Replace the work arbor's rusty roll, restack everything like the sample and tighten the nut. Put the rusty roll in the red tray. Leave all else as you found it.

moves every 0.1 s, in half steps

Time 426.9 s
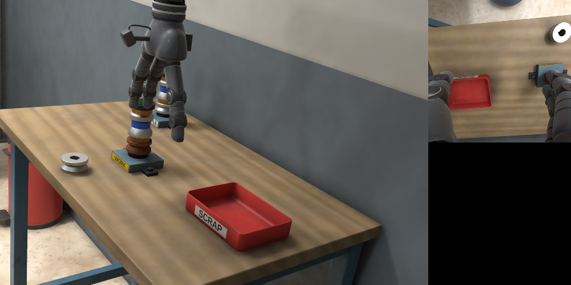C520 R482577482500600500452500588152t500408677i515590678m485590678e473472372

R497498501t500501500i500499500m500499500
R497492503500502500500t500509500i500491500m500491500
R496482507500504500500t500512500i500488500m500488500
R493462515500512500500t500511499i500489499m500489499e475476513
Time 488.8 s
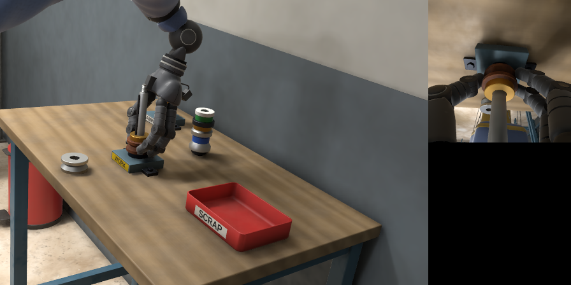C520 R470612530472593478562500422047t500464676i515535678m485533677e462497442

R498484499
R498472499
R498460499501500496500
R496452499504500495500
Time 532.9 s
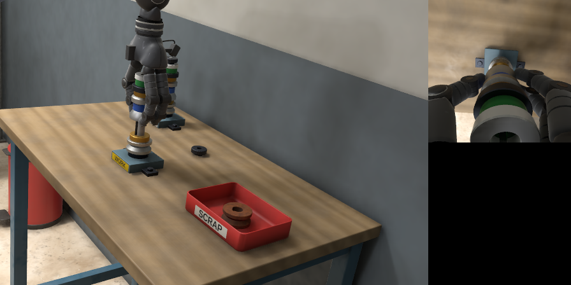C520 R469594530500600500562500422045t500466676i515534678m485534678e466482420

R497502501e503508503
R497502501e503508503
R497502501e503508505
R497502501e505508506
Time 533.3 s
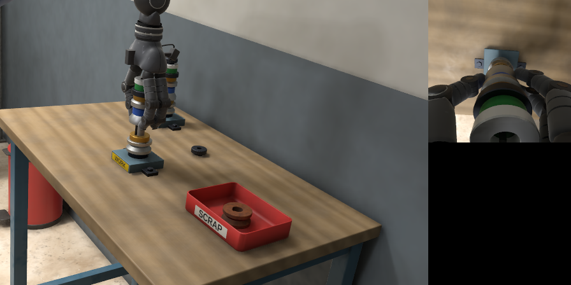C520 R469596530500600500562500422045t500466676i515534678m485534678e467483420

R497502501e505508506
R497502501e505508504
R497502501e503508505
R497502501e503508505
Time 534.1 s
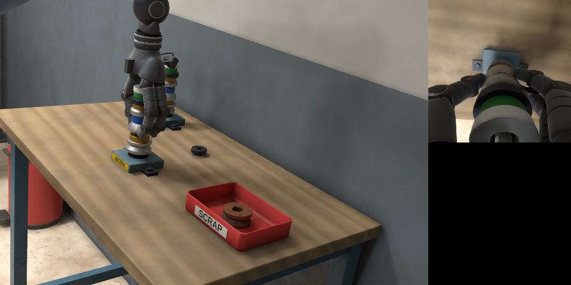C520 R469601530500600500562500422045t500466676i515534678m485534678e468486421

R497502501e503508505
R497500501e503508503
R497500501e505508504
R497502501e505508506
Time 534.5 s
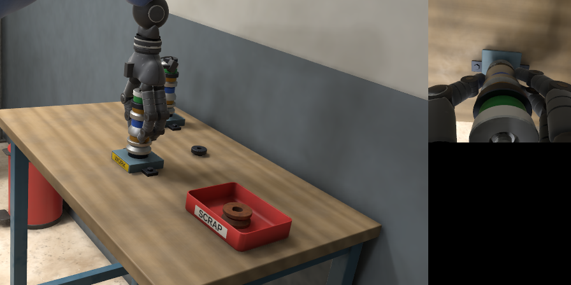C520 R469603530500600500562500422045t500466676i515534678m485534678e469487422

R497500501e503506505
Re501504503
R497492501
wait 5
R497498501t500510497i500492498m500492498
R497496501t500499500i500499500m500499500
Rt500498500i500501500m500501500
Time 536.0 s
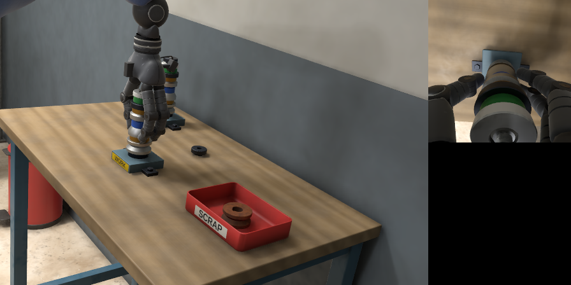C520 R469603530500600500562500422055t500461676i515539678m485539678e469487422

R498494499i500506500m500507500
R497488501t500496500m500503500
R501484504
R513486512
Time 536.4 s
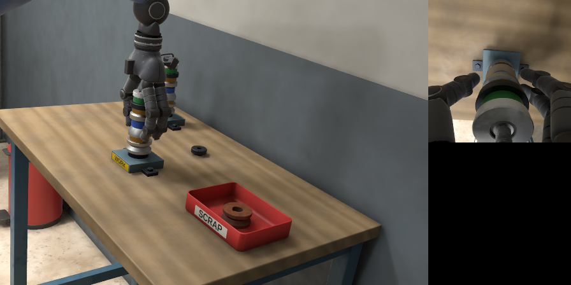C520 R469601530500600500562500422068t500454677i515544678m485545678e469486421

R526492523t500499500
R543498537
R555500547500498500500
R563502551500494500500
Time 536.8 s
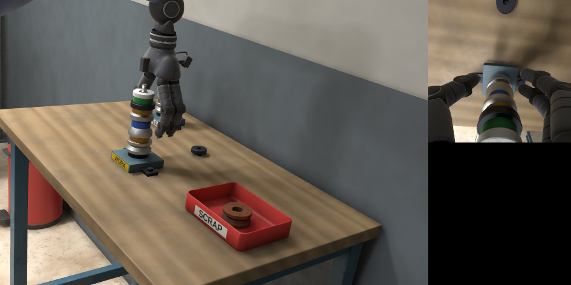C520 R478601537500600500563500422068t500454677i515544678m485545678e466488428

R565504554501486498500
R570508556501466498500
R572512556501450498500
R570516556503444499500
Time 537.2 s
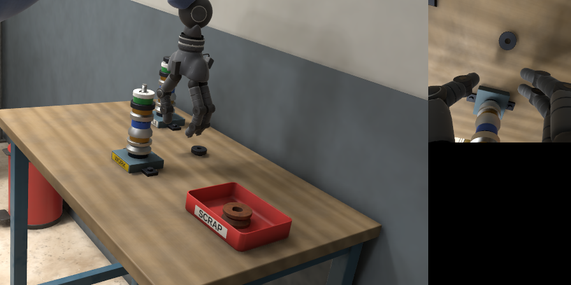C520 R493603549499600499578501438068t500454677i515545678m485545678e460494442

R562516549503450497500
R546510533501464496500
R526504519501478498500
R510500509501488498500
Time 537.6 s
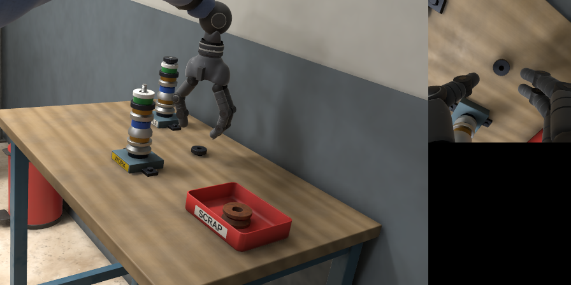C520 R503606557499600500592501461068t500454677i515545678m485545678e454500452

hold
hold
hold
R498506499500492500500t500505500i500495500m500495500
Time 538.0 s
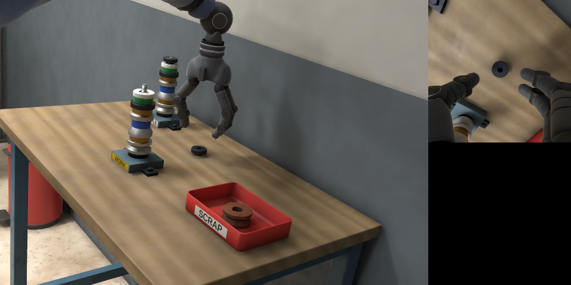C520 R504606557500600500593500463068t500454677i515545678m485545678e454500453

R498518499500482500500
R496536501501474498500t500505500i500495500m500495500
R496546501501472498500t500505500i500494500m500495500
R496546501500480500500t500501500i500499500m500499500
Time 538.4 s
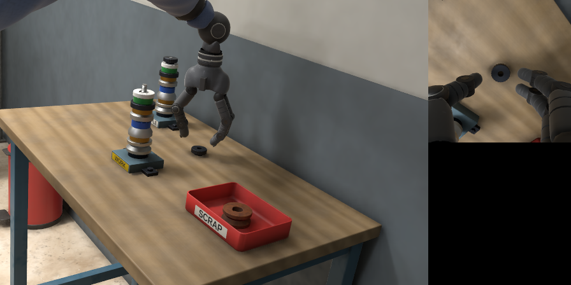C520 R504613557500600500598500479057t500459677i515539679m485539678e455501453

R498538499t500506499i500495499m500495499
R498528499t500503500i500498500m500497500
R498518499t500505499i500495499m500496499
R496508499t500500501i500499500m500500501
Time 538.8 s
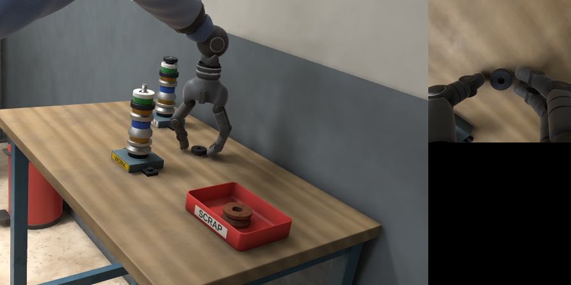C520 R504620557500600500598500483049t500464676i515535678m485536678e456504454

Rt500499500m500500501
Ri500501500m500501500
hold
Rm500500499
hold
Rt500508500i500492500m500492500
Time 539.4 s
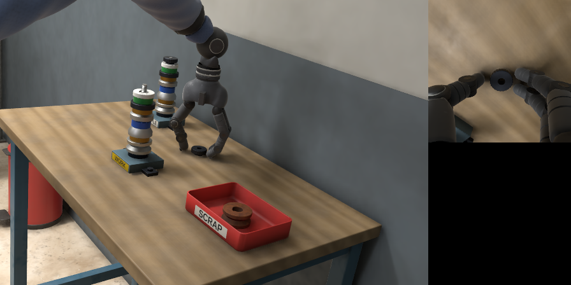C520 R504620557500600500598500483050t500463676i515535678m485535678e457504454

Rt500512500i500489500m500489500
Rt500508500i500494500m500493500
Rt500505499i500496499m500496499
Rt500509497i500492498m500493498
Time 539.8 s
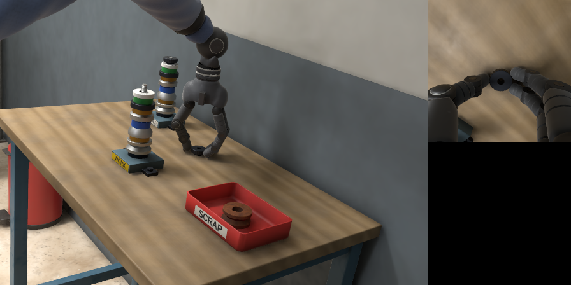C520 R504620557500600500598500483033t500472676i515527678m485528678e457504454

Rt500517494i500486496m500487496
Rt500517494i500486496m500487496
Rt500519493i500485495m500485495
Rm500485496
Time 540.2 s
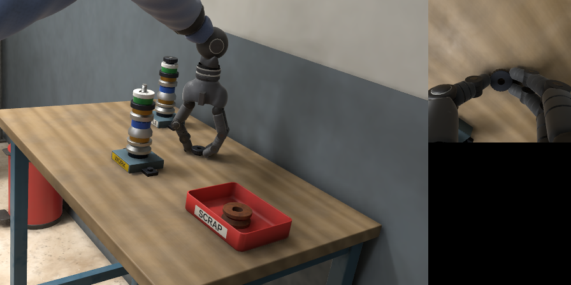C520 R504620557500600500598500483030t500474676i515526677m485526677e457504453

Rt500517494i500485496
Ri500486496m500486496
hold
hold
R499496497t500516495i500487496m500487496
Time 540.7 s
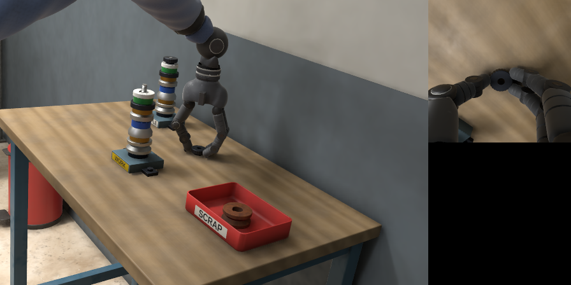C520 R504620557500600500598500483029t500474676i515526678m485526677e457504453

hold
Rt500515495m500488496
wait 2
R498486499
R498474499
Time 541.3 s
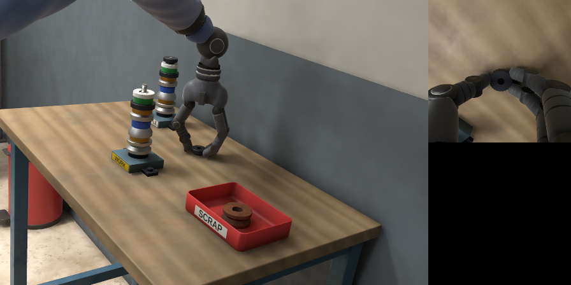C520 R504620557500600500598500483030t500473676i515525678m485526677e457504453

R494454498t500515495i500488497m500489497
R489436494500498500500
R480418485500494500500
R466408475500492500500t500514495
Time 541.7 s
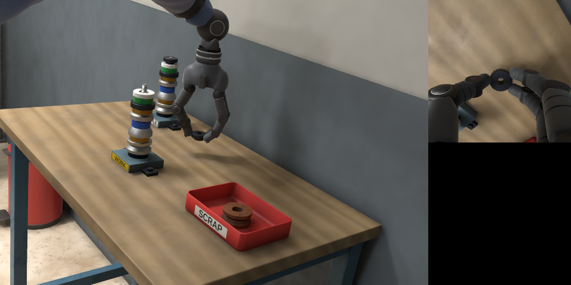C520 R502608556500600500599500484030t500473676i515526678m485526678e453496451

R458402468500490500500
R456400465500488500500
R453402464499488502500
R449404463499488502500e475440461
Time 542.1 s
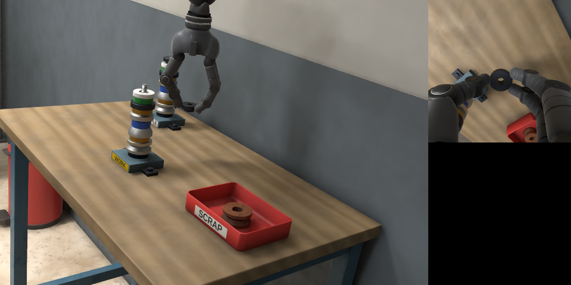C520 R493587549500600501600500492030t500473676i515526678m485526678e448480440

R444410459497486501500
R439416455497484501500
R430430449499484502500
R426446443499482502500
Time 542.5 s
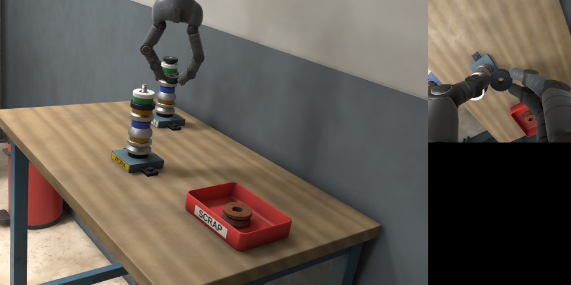C520 R481570540500600501600500503030t500473676i515526678m485526678e442465428

R433464447499482502500
R442480459497486501500
R462502475497492501500
R481518488
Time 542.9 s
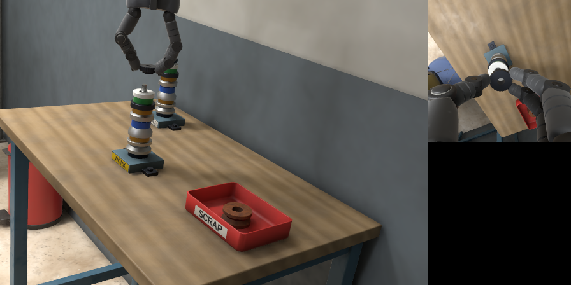C520 R469566530500600501599499513030t500473676i515526678m485526678e439458418

R493524496499498502500
R496520499
hold
R496500501
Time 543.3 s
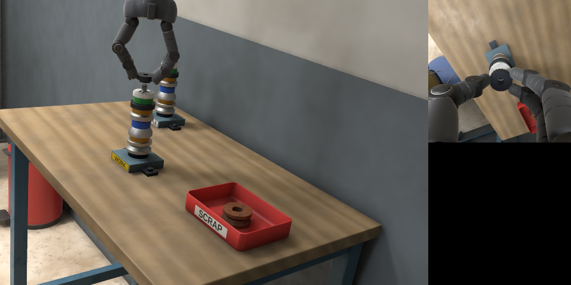C520 R469571530500600500599500514030t500473676i515526678m485526678e442459417

hold
R497498501t500513496i500489496
hold
hold
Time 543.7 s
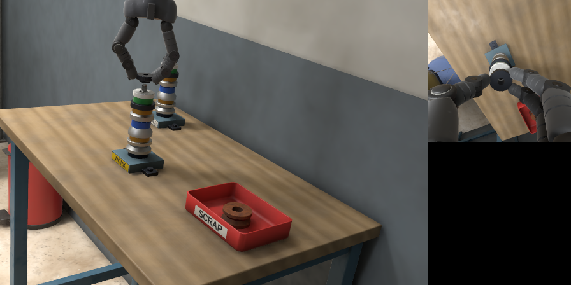C520 R469570530500600500599500514030t500473676i515525678m485526678e442459417

R497498501
hold
R497500501
hold
hold
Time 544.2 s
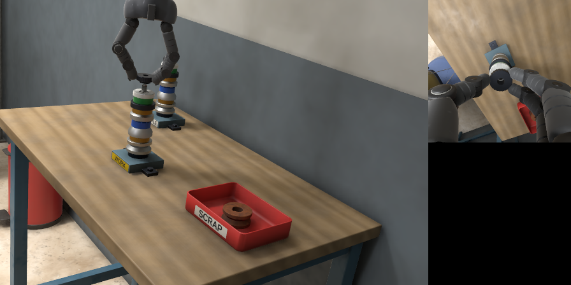C520 R469571530500600500599500514030t500473676i515525678m485526678e442459417

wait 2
R498496499
R498498499
R496502499
R496506499
R497506501
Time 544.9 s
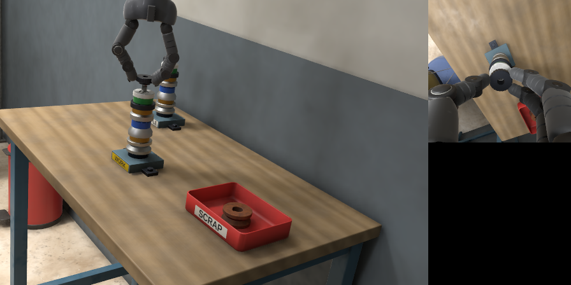C520 R469572529500600500599500514030t500473676i515525678m485526678e442459417

R497506501
R497506501
R497504501
R497504501
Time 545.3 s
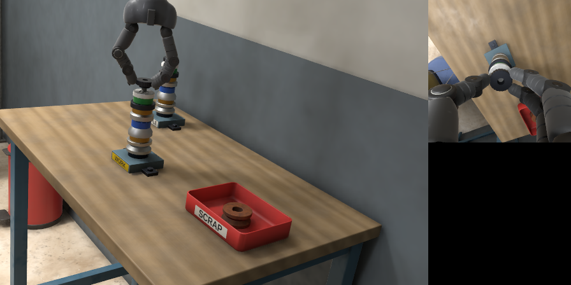C520 R469574530499600500599501514030t500473676i515525678m485526678e443460418

R496504501
hold
hold
R497496501
hold
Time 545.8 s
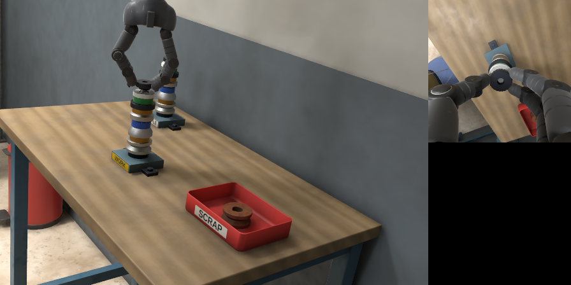C520 R469574529500600500599500514030t500473676i515525677m485526678e443460418

R497496501500506500500t500513496i500490497m500490497
R499496502500514500500t500512496i500491497
R499496502500530500500m500491497
R499498502500550500500i500492498
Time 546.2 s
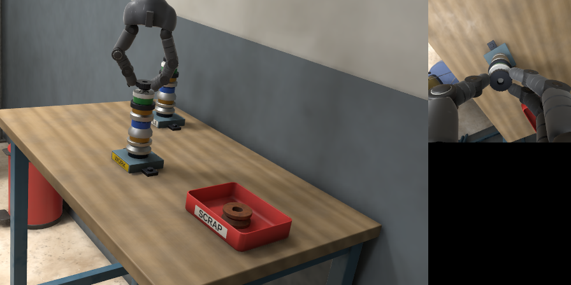C520 R469574530500600500600500503030t500473676i515525677m485526678e445461418

R499498502500572500500
R499498502500594500500
R499498502500606500500
R500498500500610500500
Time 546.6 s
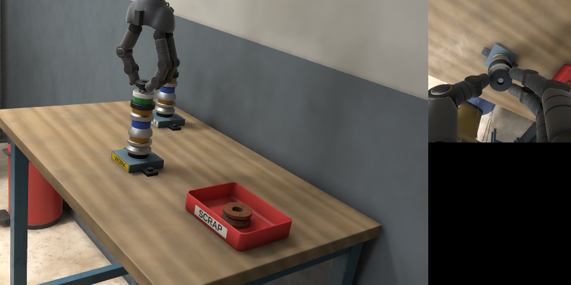C520 R469574530500600501583501444030t500473676i515525678m485526677e452467417

R498498499498610499500
R498498499498610499500
R498498499500608500500
R496498499500604500500
